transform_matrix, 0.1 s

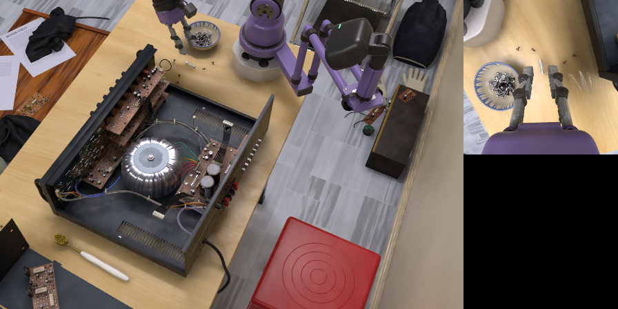R 186 -52 70, -25 40 -88, 90 43 -5, 22. Camera 506 887 1105, -25 -48 -84, -93 38 5
matrix: -0.360 0.900 -0.246 0.186 0.806 0.433 0.403 -0.052 0.469 -0.053 -0.882 0.070; gripper: 0.022

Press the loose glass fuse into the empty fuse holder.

matrix: -0.474 0.847 -0.241 0.187 0.763 0.532 0.368 -0.058 0.439 -0.010 -0.898 0.058
